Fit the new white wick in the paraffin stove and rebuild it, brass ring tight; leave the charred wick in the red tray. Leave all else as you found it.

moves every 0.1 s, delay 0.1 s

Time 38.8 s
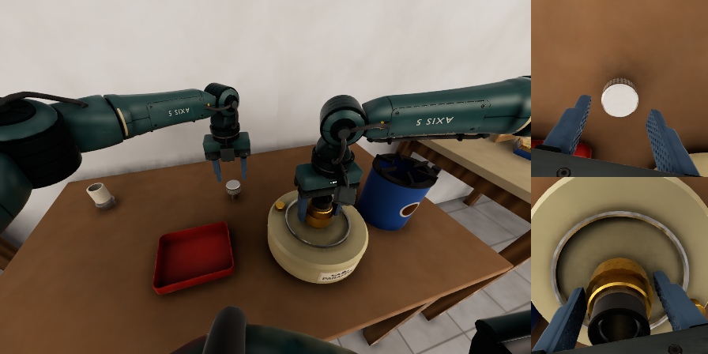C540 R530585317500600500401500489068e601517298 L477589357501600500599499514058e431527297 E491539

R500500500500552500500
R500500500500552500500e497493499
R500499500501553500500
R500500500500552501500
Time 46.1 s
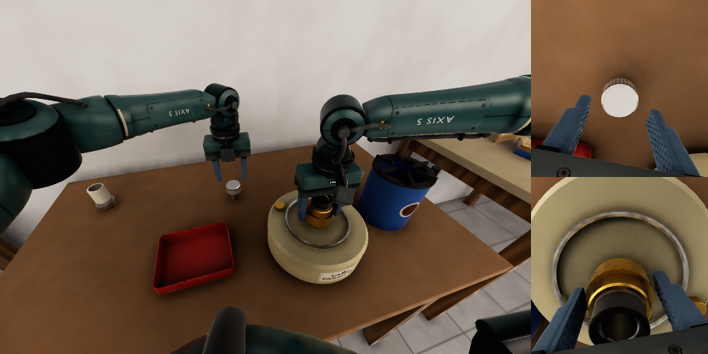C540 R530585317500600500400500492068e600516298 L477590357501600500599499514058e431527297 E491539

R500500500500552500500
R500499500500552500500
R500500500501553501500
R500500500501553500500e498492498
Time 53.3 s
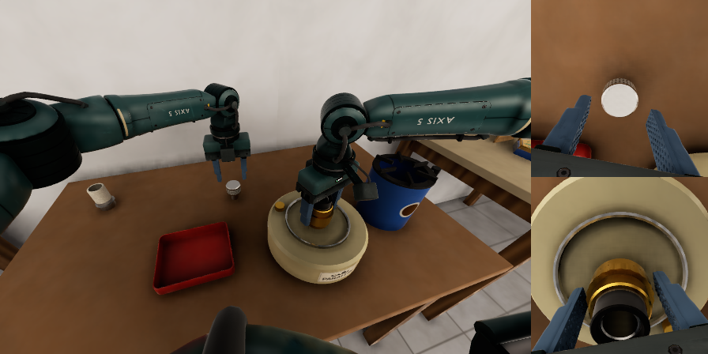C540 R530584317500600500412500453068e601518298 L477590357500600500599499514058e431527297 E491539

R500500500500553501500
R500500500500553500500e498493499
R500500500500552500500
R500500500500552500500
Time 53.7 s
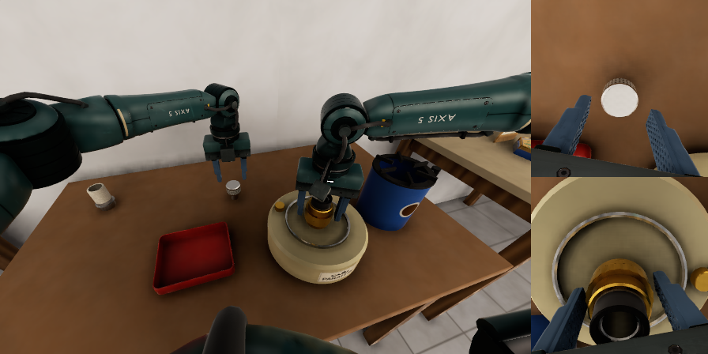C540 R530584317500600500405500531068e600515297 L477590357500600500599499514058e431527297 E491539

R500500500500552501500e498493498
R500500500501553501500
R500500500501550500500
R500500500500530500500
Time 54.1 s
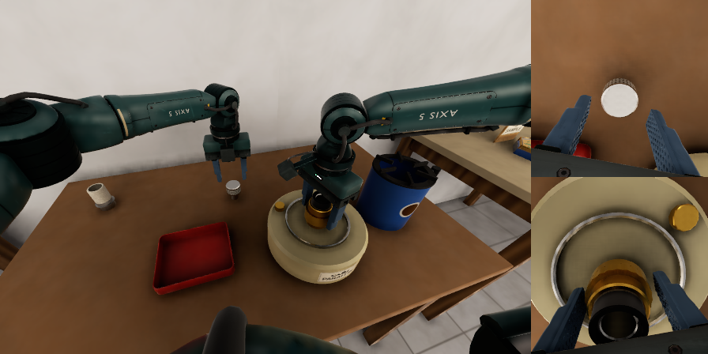C540 R530584317500600500457500590068e600512297 L477590357501600500599499514058e431527297 E491539

hold
hold
R500500500500500500460
R500500500500500500460
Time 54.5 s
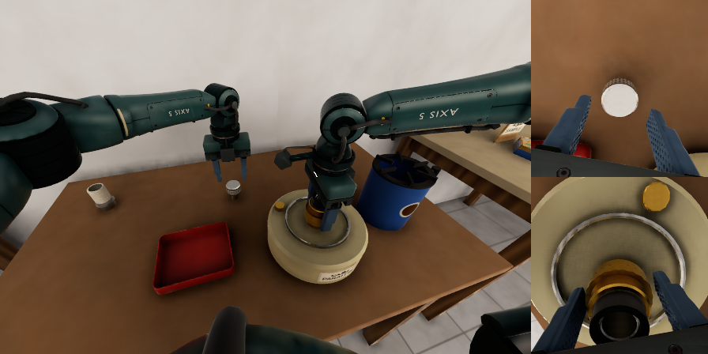C540 R530584317500600500482500598068e599511297 L477590357501600500599499514058e431527297 E491539

R500500500500500500460
R500500501500500500490
R500500501500500500490
R500500501500500500490
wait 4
R500500501500478500500
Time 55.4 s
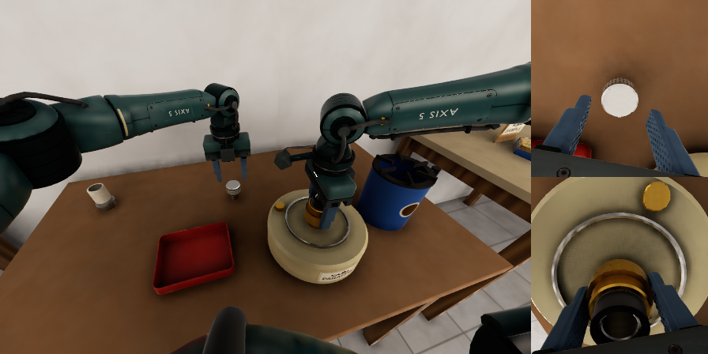C540 R530584317500600500483500598057e599511297 L477590357501600500599499514058e431527297 E491539

R500500501500455500500
R500500501500447499500e501504501
R500500500500447499500
R500500500500447499500
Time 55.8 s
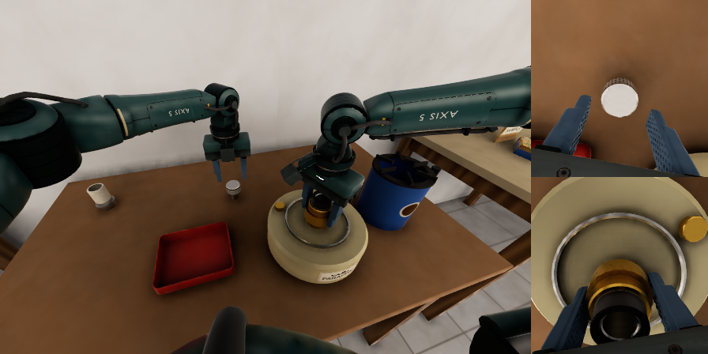C540 R530584317500600500428500570057e600513297 L477590357500600500599499514058e431527297 E491539

R500500500499447499500
R500500501499447499500e500504502
R500500501500447499500
R500500501500448499500
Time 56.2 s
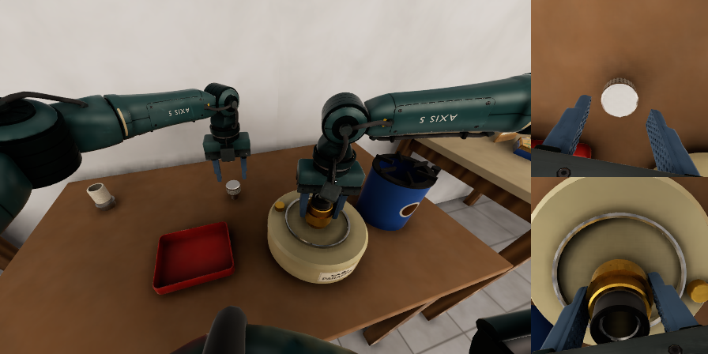C540 R530584317499600500400499496057e601516297 L477590357501600500599499514058e431527297 E491539

R500500501500447498500e499503502
R500500501500447498500
R500500500501448498500
R500500501501448499500e501503501
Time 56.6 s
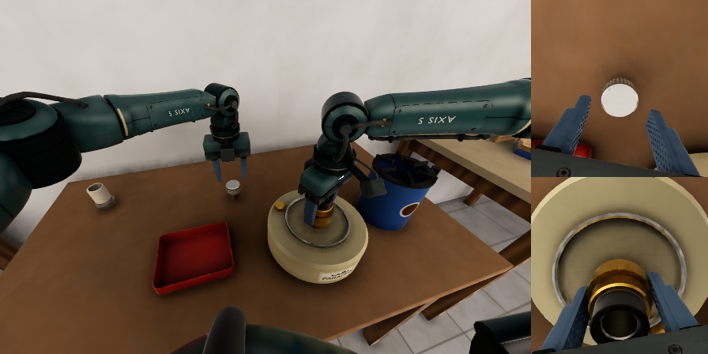C540 R530584317499600499433499425057e601518298 L477590357500600500599499514058e431527297 E491539

R500500501501447499500
R500500501501447499500
R500500501501447499500e500502501
R500500501501448499500
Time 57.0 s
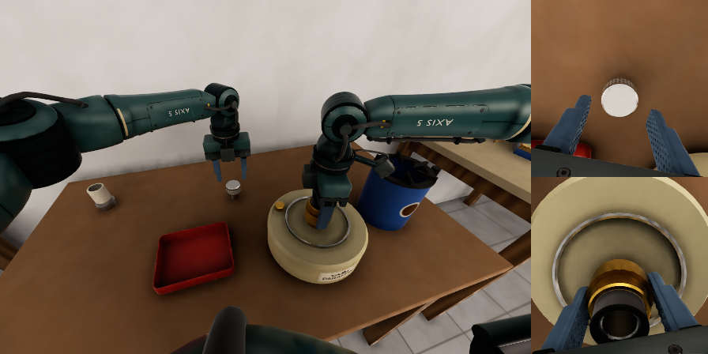C540 R530584317499600499508499400057e602521298 L477590357501600500599499514058e431527297 E491539

R500500500501448499500
R500500500501447500500
R500500500501447500500e500502500
R500500500501448500500
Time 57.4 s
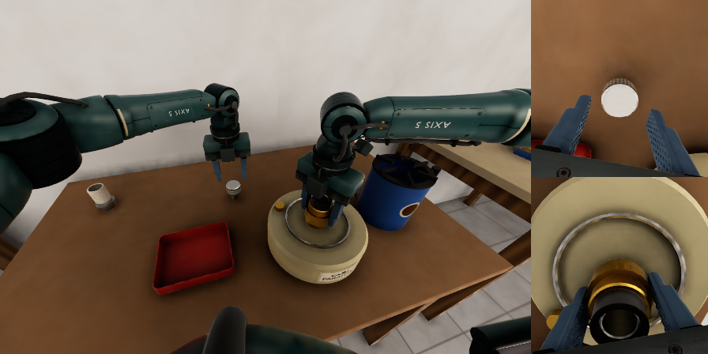C540 R530584317500600499577500436057e602523299 L477590357501600500599499514058e431527297 E491539

R500500500500447500500
R500500500500447500500
R500499500500447500500e500502500
R500498500500447499500
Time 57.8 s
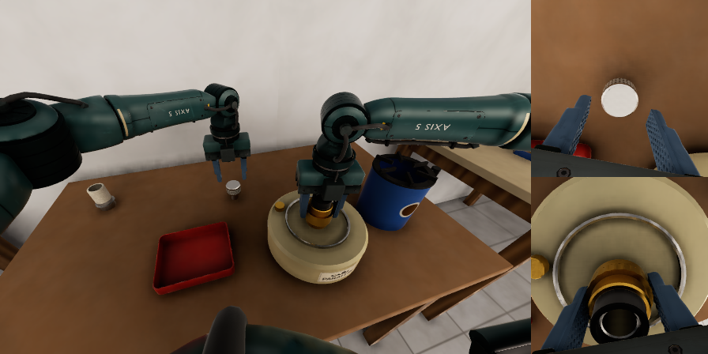C540 R530584317500600500599500511057e602524299 L477590357501600500599499514058e431527297 E491539

R500497500500448499500
R500497500500448499500
R500498500500451499500e501500500
R500499500500469500500
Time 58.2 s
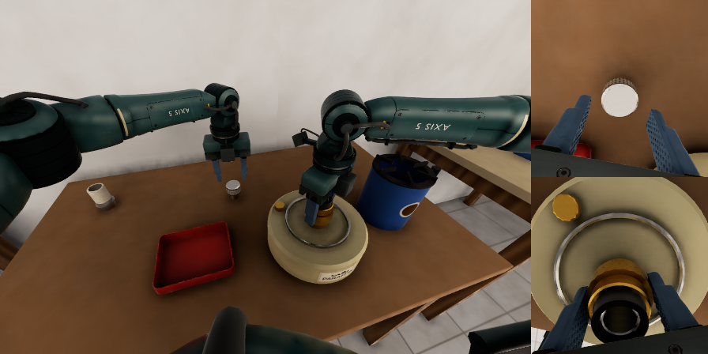C540 R530583317500600500562500579057e602526299 L477590357501600500599499514058e431527297 E491539

hold
hold
hold
R501488500500504500500
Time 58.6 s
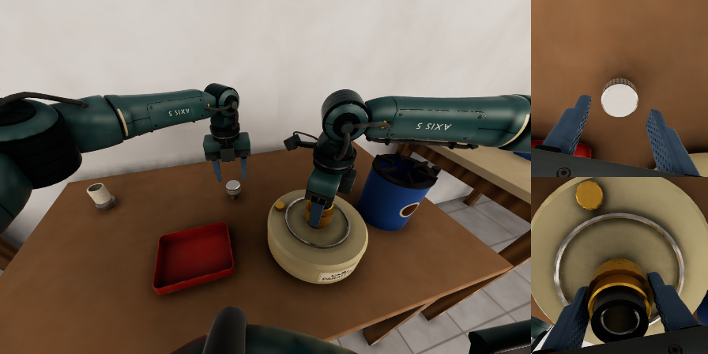C540 R530583317500600500547500588057e602525299 L477590357501600500599499514058e431527297 E491539

R501475500500508500500
R500469499500512500500
R500469500500516500500
R504472505500518500500
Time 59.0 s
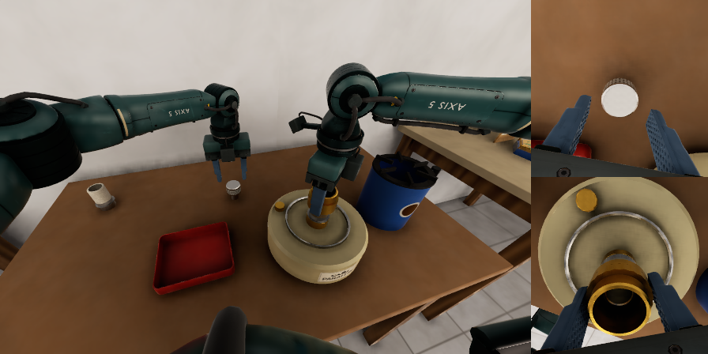C540 R530572317500600500559500581057e602522298 L477590357501600500599499514058e431527297 E491539

R510477511499518500500
R516483520499518500500e506493493
R522489528500517500500 L502499499500500500509
R526494533501517500500 L510494493
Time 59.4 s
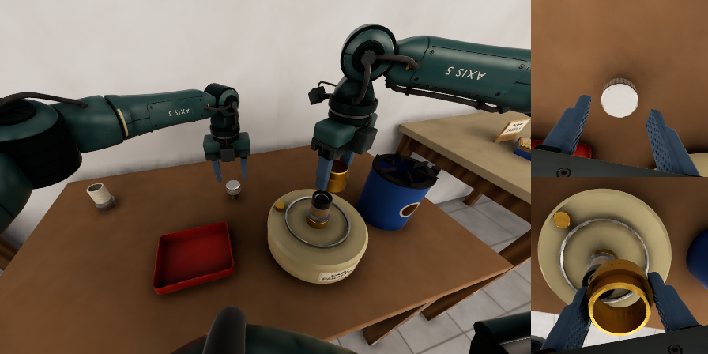C540 R535563324500600499579501561057e603518296 L477590356501600500599499514058e431527297 E491539

R529496536500518500500 L520487486
R529497536500518500500 L529480479
R529498536500518499500 L535477474e513480498
R530499537500518499500 L537476473
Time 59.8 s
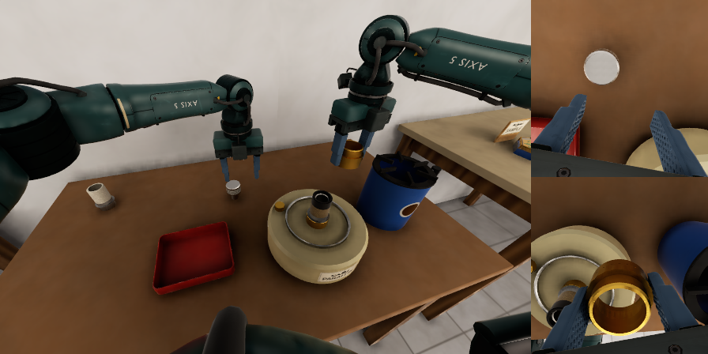C540 R548562340500600499593501538057e606519294 L487583349501600500599499514067e432523297 E491539

R530498537501517500500 L538475473
R529498537501517500500 L538475472
R528498536500517500500e490497507 L538476472
R526499534500518500500e488496508 L539479472
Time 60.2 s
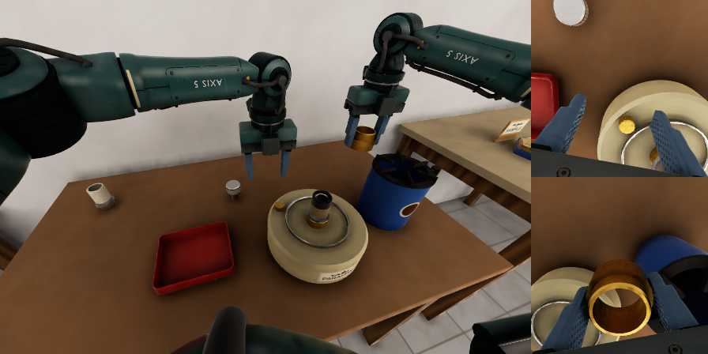C540 R561561356500600499599500511057e604520296 L504572337501600500599499514067e440515295 E491539

R524498532501517500500 L540483472
R518499525501513499500 L540489471
R512499517500510499500 L540494471500500500500
R506499508 L531498477
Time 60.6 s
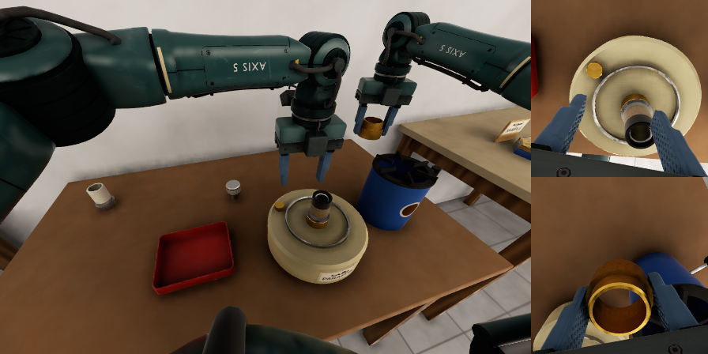C540 R571560369500600500599500488057e598519300 L522565324500600500599500514067e451510293 E491539

L522499484
R499500500501500500500 L511500492
hold
R499499500 L500500500
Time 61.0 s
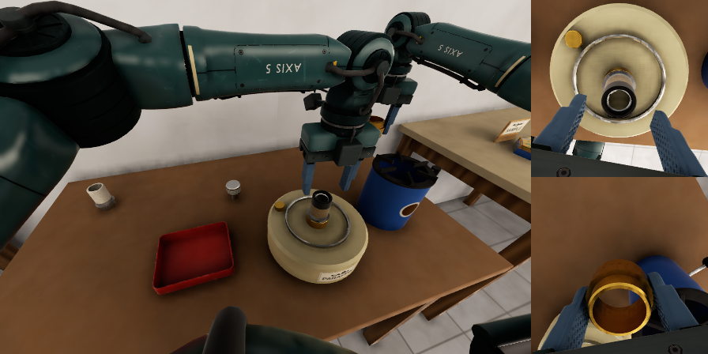C540 R572560370500600500599500485057e597519301 L530565318500600500599500515067e459509292 E491539

hold
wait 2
L500512500500500500487
L500523500
L500526500
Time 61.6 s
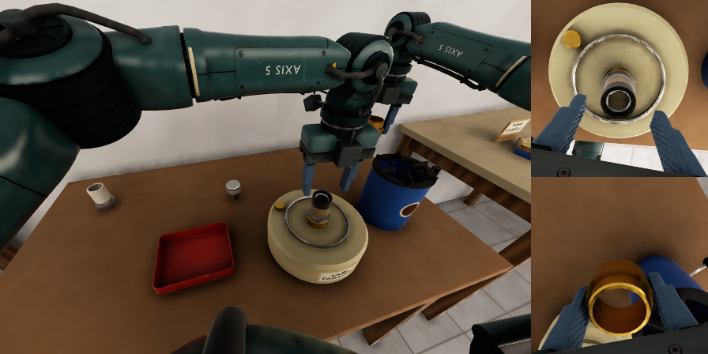C540 R572560370500600500599500485057e597519301 L530567318501600500599499514066e459510292 E491539

L500524501
L500520500
L500514500
L500507500
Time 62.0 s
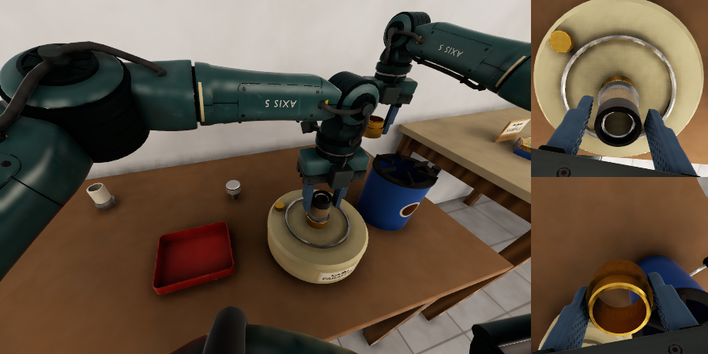C540 R572560370500600500599500485057e597519301 L530578318500600500599500514054e459515294 E491539

hold
hold
L499499500500500500460
L499499500500500500460
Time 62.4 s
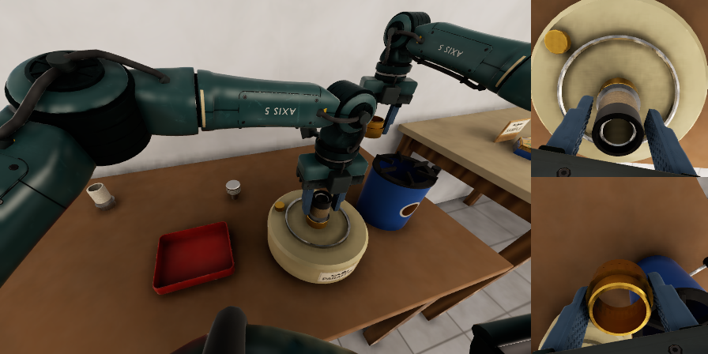C540 R572560370500600500599500485057e597519301 L530579318501600500599499514054e459516294 E491539

L500500500500500500460
L500500500500500500460
L501500500
hold
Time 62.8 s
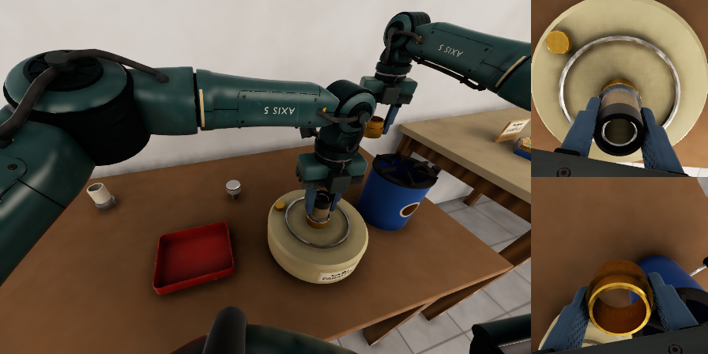C540 R572560370500600500599500485057e597519301 L530579318500600500599500514039e459516294 E491539

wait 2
L501494500
L501486500
L501474500500500500500
L500465500
L500456500e502480493
